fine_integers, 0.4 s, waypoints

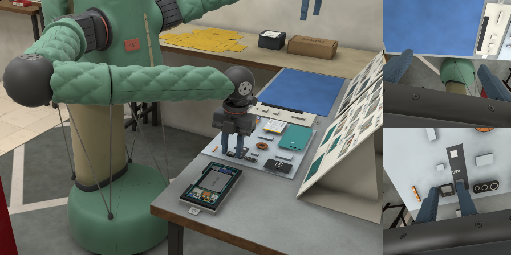R 736 -242 19, 0 0 -100, 99 17 0, 31. L 694 316 317, 0 0 -100, 0 -100 0, 110. Camera 1212 -1102 600, -52 72 -46, 80 60 3
73565,-24229,1909,20234,24012,7,3100,69397,31575,31685,-31407,-6,30,11000

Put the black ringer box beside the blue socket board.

73568,-24208,1908,20247,24069,-28,2700,69401,31635,31656,-31383,-6,29,11000
